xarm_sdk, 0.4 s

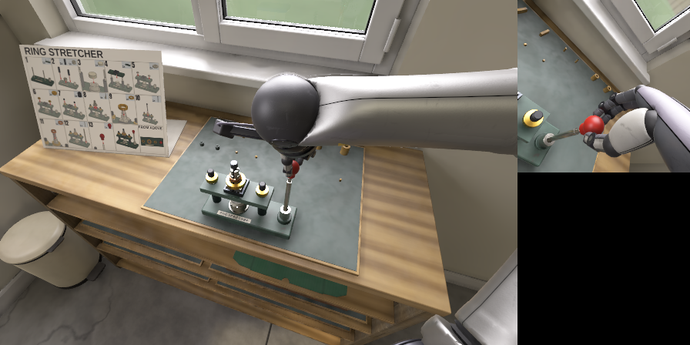R 406 -141 1020, 0 0 -100, 77 -64 0, 21, tips 13 23 104, 20 56 105, 6 55 105, -8 36 48. Base. Head -12 49. Camera 127 -18 1338, 65 -14 -75, -21 -98 0
arm.set_servo_cartesian([406.3, -140.6, 1019.9, 179.9, 0.1, 50.1])
arm.set_gripper_position(217)
arm.move_thumb(12.9, 22.5, 104.5)
arm.move_index(20.2, 56.0, 105.1)
arm.move_middle(5.7, 55.5, 104.8)
arm.move_ring(-8.4, 35.7, 48.1)
base.move(0.0, 0.0, 0.0)
head.move(-12.1, 48.5)

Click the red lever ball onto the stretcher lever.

arm.set_servo_cartesian([406.1, -139.7, 1011.0, 180.4, 0.3, 50.1])
arm.set_gripper_position(64)
arm.move_thumb(13.7, 29.4, 103.0)
arm.move_index(19.6, 52.2, 104.2)
arm.move_middle(5.6, 53.4, 104.2)
arm.move_ring(-8.4, 35.7, 48.0)
base.move(-0.1, -0.1, 0.0)
